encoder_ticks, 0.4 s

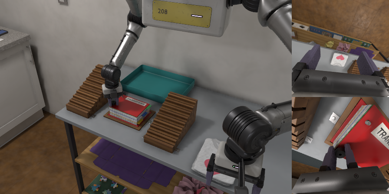R joints -54 10 11 105 19 -53 130, -3 -355 81, 0 0 -100, -64 77 0, 24. L joints 50 45 -56 95 63 -95 41, 536 289 386, 0 0 -100, 0 -100 0, 94. Torso joints 653. Base. Camera 1016 275 943, -75 -33 -57, -40 92 0
1429,2158,2175,3248,2262,1443,3530,24,2622,2557,1407,3126,2769,964,2509,94,653,0,0,2048

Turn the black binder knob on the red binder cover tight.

1450,2078,2243,3249,2255,1410,3652,17,2622,2558,1408,3127,2770,963,2509,94,653,0,0,2048
